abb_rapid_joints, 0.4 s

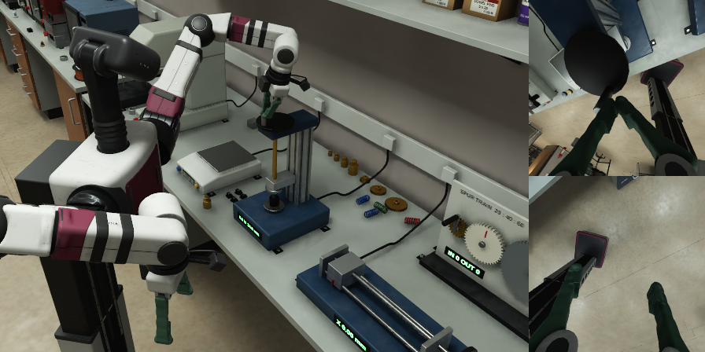R joints 2 131 127 -54 69 -150, 274 -291 405, 0 0 -100, 0 -100 0, 100. L joints -15 135 86 -54 93 26, 308 437 454, -27 15 -95, 49 -83 -27, 0. Torso joints 909. Camera 545 -880 1099, -15 83 -54, 98 18 0
T_ROB_R: MoveAbsJ [2.5,130.7,127.1,-54.3,68.9,-150.0], vmax, fine, tool0;
T_ROB_R: g_MoveTo 100.0;
T_ROB_L: MoveAbsJ [-14.7,134.8,86.3,-54.1,93.3,25.6], vmax, fine, tool0;
T_ROB_L: g_MoveTo 0.0;
Set_torso [909.3];

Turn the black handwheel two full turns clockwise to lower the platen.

T_ROB_R: MoveAbsJ [2.2,130.4,126.7,-54.5,69.0,-150.3], vmax, fine, tool0;
T_ROB_L: MoveAbsJ [-11.1,129.6,87.9,-67.3,104.9,27.1], vmax, fine, tool0;
